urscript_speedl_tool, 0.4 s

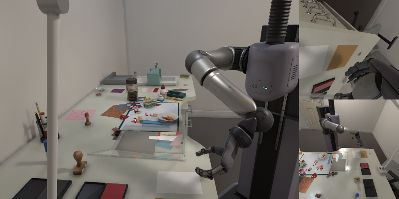R 131 378 506, -89 33 30, -10 52 -85, 39, tips 12 13 104, 18 65 105, 3 65 105, -11 66 102. Camera 487, -1 34 94, 100 4 0

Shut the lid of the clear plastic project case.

speedl(in_tool([-0.012, -0.010, 0.053, 0.01, 0.01, 0.00]), a=5)
rq_move(131)
set_thumb([0.000, 0.000, 0.000])
set_index([0.000, 0.000, 0.000])
set_middle([0.000, 0.000, 0.000])
set_ring([0.000, 0.000, 0.000])
